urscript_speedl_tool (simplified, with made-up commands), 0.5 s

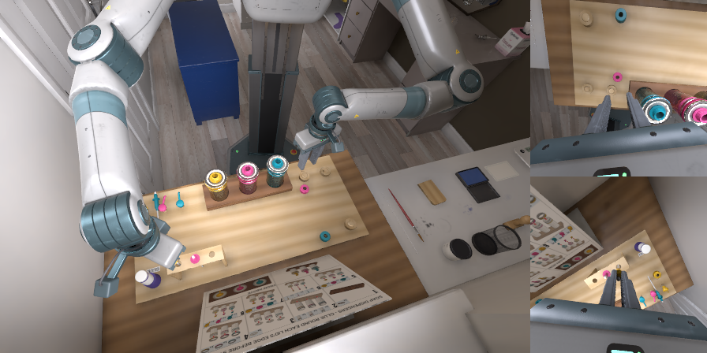R -195 602 113, 0 100 0, -92 0 40, 11. L 178 667 437, 0 100 1, -87 1 -49, 37. Base. Camera 1656, 5 87 49, 100 -5 0

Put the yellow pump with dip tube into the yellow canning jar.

right: speedl(in_tool([-0.013, 0.001, -0.146, 0.00, 0.00, 0.00]), a=5)
right: rq_move(254)
left: speedl(in_tool([0.000, 0.000, 0.000, 0.00, 0.00, 0.00]), a=5)
left: rq_move(181)
set_base([0.000, 0.000, 0.000])
